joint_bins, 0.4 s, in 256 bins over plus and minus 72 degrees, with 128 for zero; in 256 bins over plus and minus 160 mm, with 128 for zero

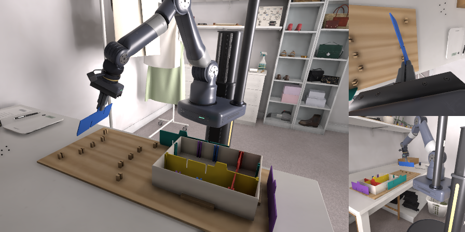R joints 4 42 79 -25 49 -20, 599 -107 187, 20 -33 -92, 47 -80 38, 2. Torso joints 496. Base. Camera 955 624 452, -68 -64 -36, -69 72 4

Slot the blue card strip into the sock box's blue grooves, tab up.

120 126 125 158 147 121 1 128 128 128 128
